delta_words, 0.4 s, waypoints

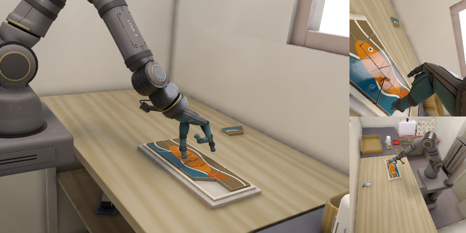R 89 366 822, 23 94 -26, 88 -8 47, 47, tips 13 -1 105, 13 79 106, 6 37 63. Base. Camera 431, 3 33 95, 100 -8 0

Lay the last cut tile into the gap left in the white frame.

R right 49 up 6 away 103 tipaway 18 cw 28 tipleft 6t500500500i500500500m500500500 B500500500
